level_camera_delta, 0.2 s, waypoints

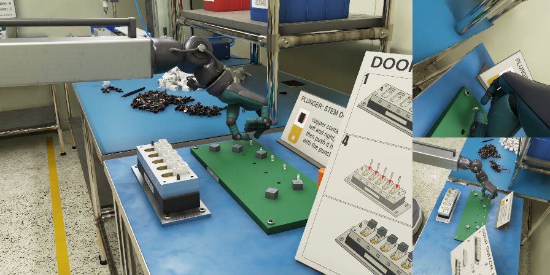R 91 345 932, 12 94 -32, 94 0 34, 0, tips 18 34 104, 19 62 105, 6 36 87, -8 32 78, -18 32 70. Base. Camera 368, -1 34 94, 100 4 0

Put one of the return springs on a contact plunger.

R500508500500500500500t500499500i500500500m500500500r500500500l500500501 B500500500
